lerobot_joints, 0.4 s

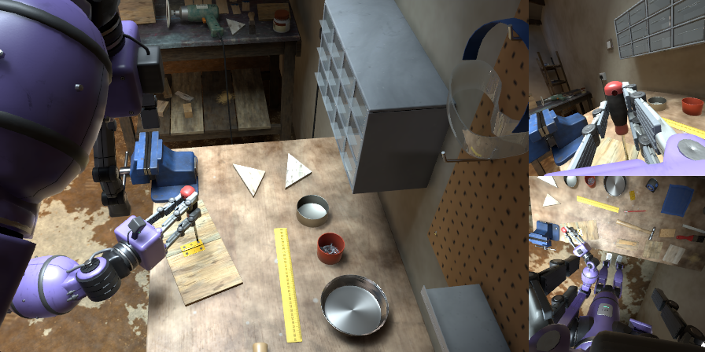R joints 129 47 -65 80 -56 115 -107, 413 4 624, 0 0 -100, 0 -100 0, 128. L joints -8 2 -12 123 -78 -58 -110, 434 325 174, 69 72 -1, 72 -69 4, 30. Torso joints 551. Camera 526 -418 1042, 8 68 -73, 99 -11 0
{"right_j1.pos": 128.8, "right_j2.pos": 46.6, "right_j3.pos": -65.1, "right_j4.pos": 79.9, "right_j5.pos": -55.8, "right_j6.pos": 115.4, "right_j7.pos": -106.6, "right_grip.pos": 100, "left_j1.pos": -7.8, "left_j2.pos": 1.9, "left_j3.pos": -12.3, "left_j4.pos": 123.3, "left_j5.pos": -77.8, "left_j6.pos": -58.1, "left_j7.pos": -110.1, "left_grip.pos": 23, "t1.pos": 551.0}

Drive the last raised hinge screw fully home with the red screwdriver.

{"right_j1.pos": 129.1, "right_j2.pos": 46.3, "right_j3.pos": -65.1, "right_j4.pos": 79.7, "right_j5.pos": -55.8, "right_j6.pos": 115.5, "right_j7.pos": -106.5, "right_grip.pos": 100, "left_j1.pos": -14.9, "left_j2.pos": 13.8, "left_j3.pos": -10.3, "left_j4.pos": 129.4, "left_j5.pos": -61.5, "left_j6.pos": -45.8, "left_j7.pos": -110.8, "left_grip.pos": 0, "t1.pos": 550.1}
